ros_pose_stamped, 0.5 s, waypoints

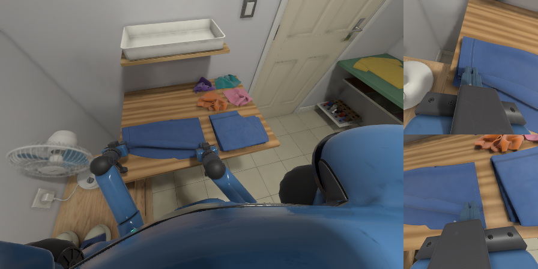R 429 -110 827, 81 0 -59, 0 -100 0, 4. L 542 294 825, 79 -1 -62, -1 -100 1, 4. Base. Camera 98 -18 1450, 53 -14 -84, -26 -97 0
right_pose: {position: {x: 0.4289, y: -0.1099, z: 0.8269}, orientation: {x: 0.890, y: -0.002, z: 0.455, w: 0.000}}
right_gripper: {position: 0.0037}
left_pose: {position: {x: 0.5415, y: 0.2938, z: 0.8245}, orientation: {x: 0.899, y: 0.000, z: 0.437, w: 0.006}}
left_gripper: {position: 0.0042}
base: {forward: 0.0000, left: 0.0000, turn_left: 0.000}

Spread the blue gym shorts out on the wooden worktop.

right_pose: {position: {x: 0.4265, y: -0.1114, z: 0.8369}, orientation: {x: 0.833, y: -0.001, z: 0.554, w: 0.001}}
right_gripper: {position: 0.0054}
left_pose: {position: {x: 0.5396, y: 0.2943, z: 0.8365}, orientation: {x: 0.853, y: 0.000, z: 0.521, w: 0.000}}
left_gripper: {position: 0.0021}
base: {forward: -0.0004, left: 0.0000, turn_left: 0.000}
